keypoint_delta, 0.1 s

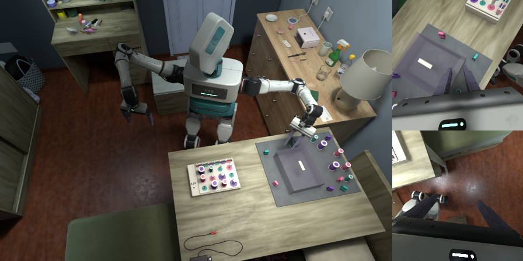R -331 1124 715, 0 100 0, -98 0 22, 128. L 540 1228 613, -27 91 -32, -77 0 64, 36. Base. Camera 1375, -1 86 50, 100 1 0

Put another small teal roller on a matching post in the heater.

R500500500 L542511531498500502496500500 B500500500
